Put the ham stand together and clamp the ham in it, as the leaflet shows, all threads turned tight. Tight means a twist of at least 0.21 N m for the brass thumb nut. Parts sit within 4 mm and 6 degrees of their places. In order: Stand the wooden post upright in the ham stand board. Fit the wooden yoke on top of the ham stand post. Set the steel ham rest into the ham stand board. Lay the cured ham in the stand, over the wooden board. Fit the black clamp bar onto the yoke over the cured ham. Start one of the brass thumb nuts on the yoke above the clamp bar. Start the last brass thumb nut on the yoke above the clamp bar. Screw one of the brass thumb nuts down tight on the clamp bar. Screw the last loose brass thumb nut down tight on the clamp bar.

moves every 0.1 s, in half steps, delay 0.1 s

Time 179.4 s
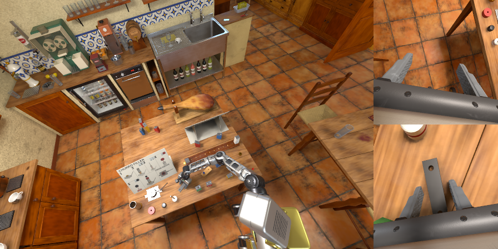C556 R442854322472589464422500563050e526786356 L473763184451587506511499599086e540739126

R500500500500500500460
R500500500500500500462
hold
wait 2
R500478500
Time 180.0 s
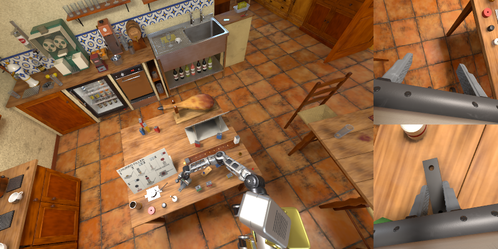C556 R442854322472589465422500563027e526786356 L473763184451587506511499599086e540739126

R500454500500502500500
R504432499500508500500
R509418497500516500500
R518408496500526500500
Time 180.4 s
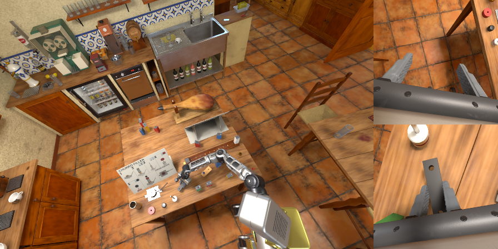C556 R443844322470589466425500566027e527783359 L473763184451587506511499599086e540739126

R523402493500534500500
R530402489500536500500
R536404487498536501500
R539408485498534501500
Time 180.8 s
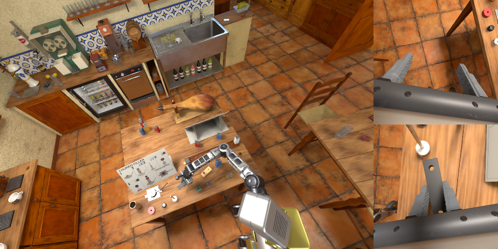C556 R449820319461589476445499584027e534772368 L473763184451587506511499599086e540739126

R541410483498532501500
R542410480498530501500
R544410480498528501500e503468509
R545410477498526501500e495470504
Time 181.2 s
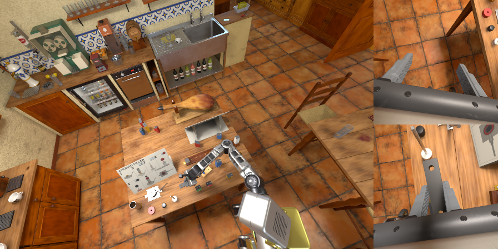C556 R458801316455588484465499594027e536766371 L473763184451587506511499599086e540739126

R544410475498524501500e490474502
R540410475499520503500
R535414474499516503500
R528432479498512501500
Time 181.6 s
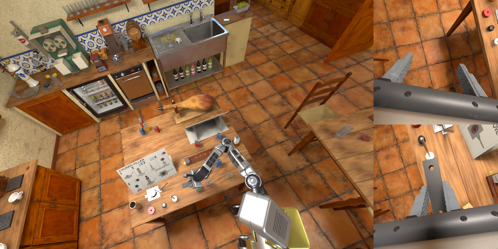C556 R467782310451587491480500598027e533761370 L473763184451587506511499599086e540739126

R520450484498508501500
R509474490
hold
hold
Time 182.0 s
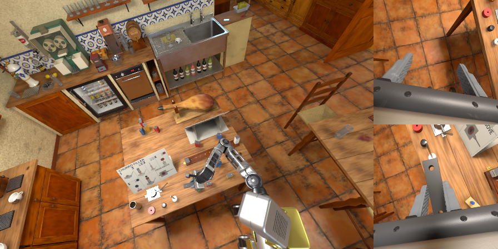C556 R470775308451587492484500599027e530759369 L473763184451587506511499599086e540739126

R500500500
B499500501
B490500508
B475500521
R504498499 B460499535
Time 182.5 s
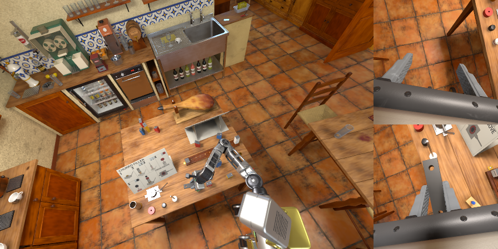C556 R472776306451587490481501598027e531759368 L478763182451587505508499600086e548739125

L509496497 B450498543
R504498499 B449498543
B457498536
B472499525
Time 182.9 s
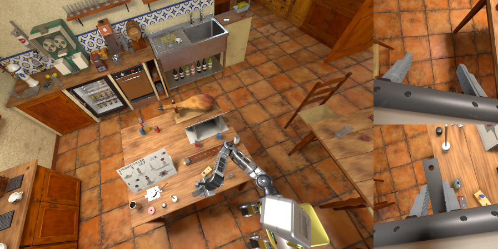C556 R487775294452586485469500595027e537759362 L509763171450587499496499600086e584739123

L494502502 B488500511
R494502502 B497500505
B497500507
B491500515
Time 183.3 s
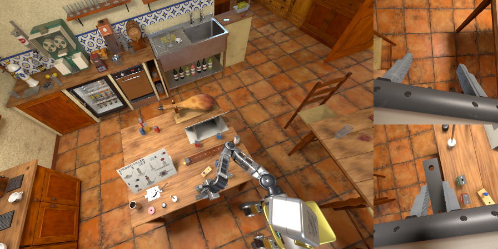C556 R489776291453587483466500594027e538759361 L514763169451587497493499600086e591739124

R504498499 B485500521
B480499528
B477499533
R500500500 B473499539
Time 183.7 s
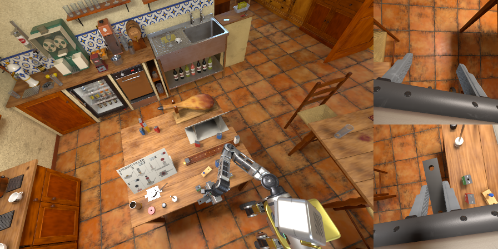C556 R493775285454587480460500592027e537759359 L526763165451587494487499599086e603739124

L502500499 B469499544
B466499550
R502498499 B463498555
B459498559
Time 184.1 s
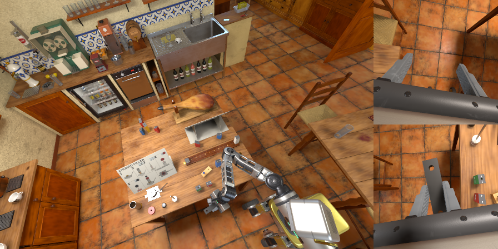C556 R504775270458587473446500584027e536759349 L556763157452587486471499596086e641739130

B456497564
B454497568
L502498499 B452497572
B449497575
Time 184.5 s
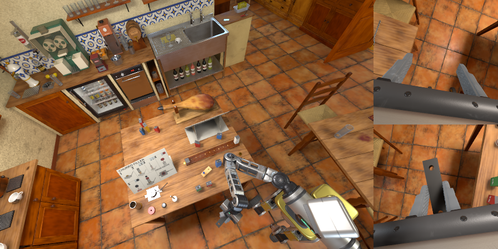C556 R521775255464587465431500572027e537759339 L595763155456587477453499588086e683739144

B447496578
B445496580
R500500500 L501500502 B444496582
B442495584
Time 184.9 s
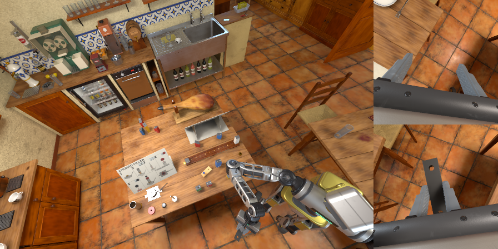C556 R546775242473587458416500554027e540759327 L640763161462587467433499575086e729739172

B441495586
B441495587
B441495588
B441495588
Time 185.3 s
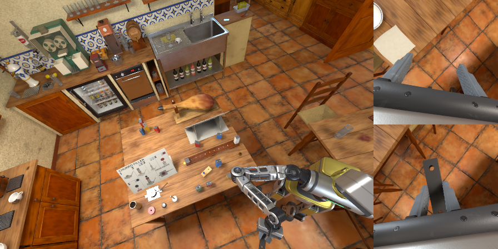C556 R571775235483587453406500534027e545759318 L681763178471587460418499558086e760739203

B441496587
B442496586
B442496584
B443495583
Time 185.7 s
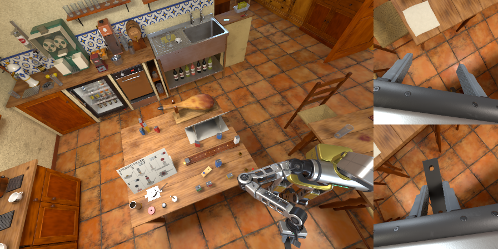C556 R604775234497587450400500505027e557759305 L726763211483587453405499532086e797739264

B445496581
B447496579
B449496575
B451497572
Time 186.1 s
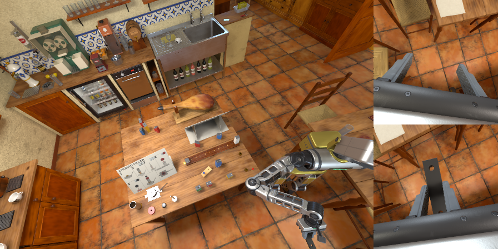C556 R630775241509587451402500482027e568759299 L754763247495587451400499509086e811739315

B454497568
B456498564
R497500499 L499500498 B459498560
L497500499 B462498556
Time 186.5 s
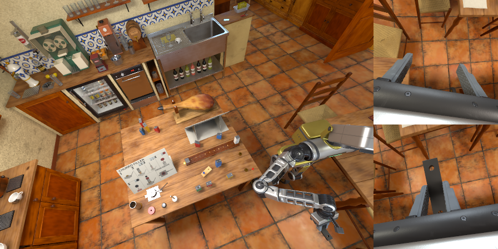C556 R650775251519587454407500463027e578759296 L770763281504587450401499490086e813739359

B466498551
B469499545
B473499539
R500500500 B477499534
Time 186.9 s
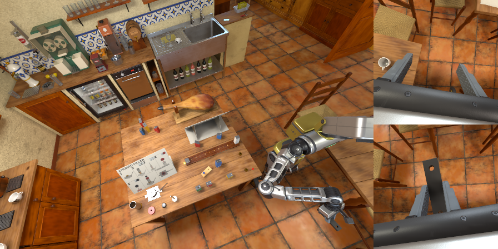C556 R662775260525587457413500451027e585759295 L778763306511587451403499476086e810739389

L499500498 B481499529
B485500522
B489500516
R497500499 L499500498 B493500510
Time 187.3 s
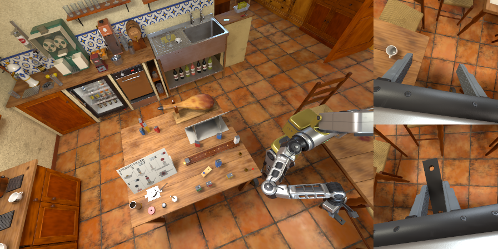C556 R668775265528587458417500445027e588759295 L780763320515587452405499469086e806739405

hold
B496500500
B491500498
B484500497
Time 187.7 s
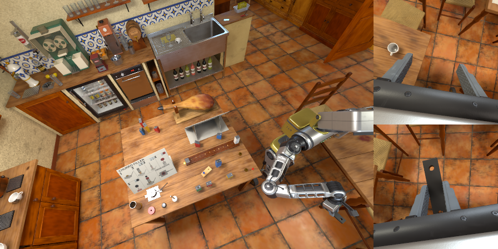C556 R668776266528587459417500444027e588759296 L780763321515587453405499469086e805739406

R500498504 B478500495
B471501494
L500500500 B465501492
B459500491
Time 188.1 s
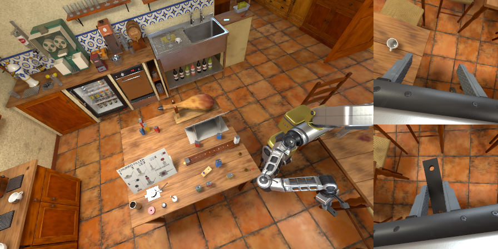C556 R662776276527587458416500446027e583759305 L774763329514587453405499470086e802739412

B454500490
B449500489
B445501488
B441501487
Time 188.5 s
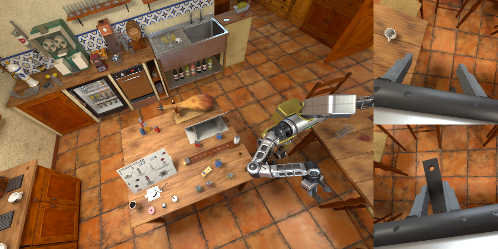C556 R648776298526587457414500449027e569759331 L762763346512587452404499474086e792739430

B437501486
B433501485
B430501485
B428501484
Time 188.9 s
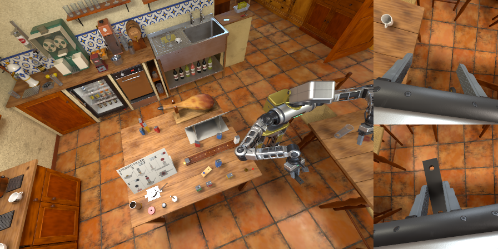C556 R632775325524587456412500452027e555759362 L748763368510587452403499478086e782739451

B427501484
B426501483
B426501483
B426501484
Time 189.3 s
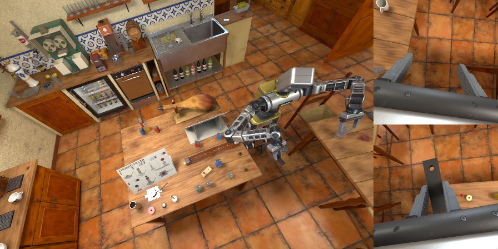C556 R615775356522587455410500457027e540759397 L734763394508587451402499483086e771739474

B426501484
B427501484
B429501484
B432501485
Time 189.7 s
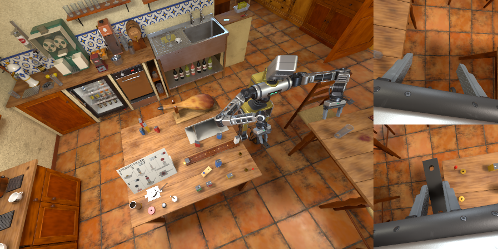C556 R601775387520587454408500461027e528759431 L721763419506587451401499487086e762739498

B435501486
B439501487
B442501487
B447501488
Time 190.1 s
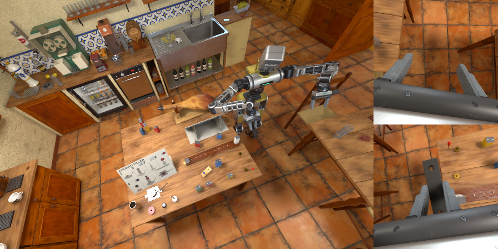C556 R590775414518587453406500465027e519759462 L711763442504587450400499491086e755739519

B451500489
B457500490
B462500492
B469500493
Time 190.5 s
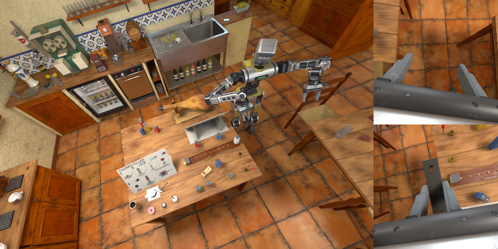C556 R582775434517586453405500468027e513759483 L704763458502587450400499494086e751739533

B475500494
B481500496
B487500498
B493500499
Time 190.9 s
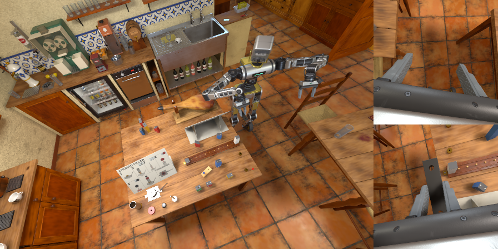C556 R579775443516587452405500469027e510759493 L701763466502587450400499496086e749739540

B495500502
B491500510
B482500519
B472500529
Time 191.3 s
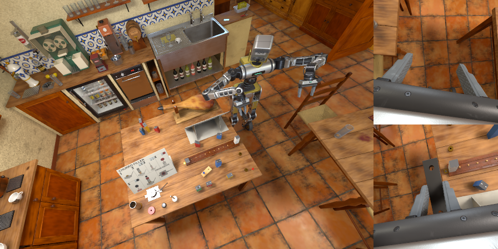C556 R582776445517587453406500466027e511759494 L703763471503587451400499493086e749739548

B463499538
R501498502 L501498504 B456498546
B449497552
R501498502 B443497559
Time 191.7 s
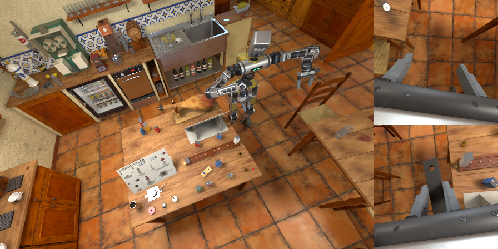C556 R593776459523587456411500454027e517759498 L710763500509587451402499480086e745739582

B438497565
B435496569
L499500503 B432495572
B430495574
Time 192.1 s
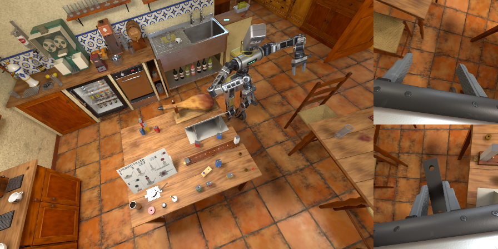C556 R607775482531587461422500437027e524759505 L713763546519587454408499461086e731739634

R498500501 B429495575
B429495574
B431495572
B434496570
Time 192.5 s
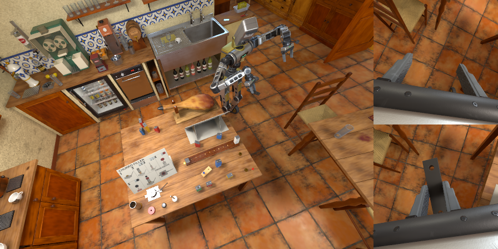C556 R616775510539587469438500422027e531759514 L705763596528587459419499442086e704739685

B438496566
B442497561
B448497554
B455498547
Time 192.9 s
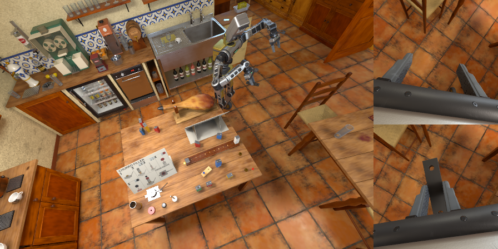C556 R618775534544587477453500412027e534759522 L691763635535587465431499428086e673739722

B463499539
L503502497 B471499531
R501500497 L503502497 B479500522
B488500513
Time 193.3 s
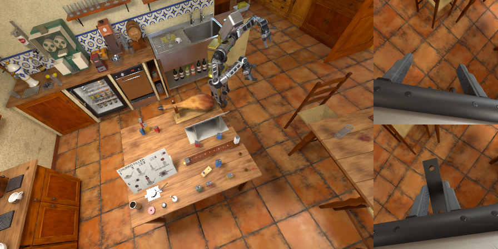C556 R618775547546587481462500408027e535759527 L680763654539587469438499421086e655739739

R499502496 L500500496
R501502497
hold
hold
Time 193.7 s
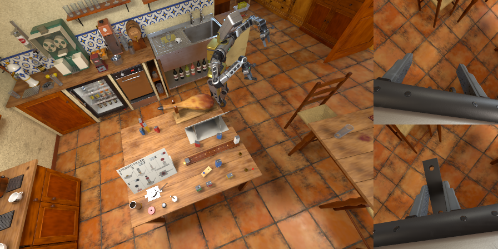C556 R618776547546587482462500407027e535759527 L680763655539587469439499421086e653739740

hold
B500500499
B501500493
B502500483
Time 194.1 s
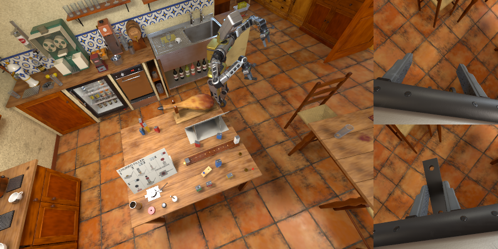C556 R617775547546587481462500408027e534759527 L680763654539587469438499421086e654739739

B503500472
R497500499 L499500498 B504500462
B505500453
L499500498 B506500445
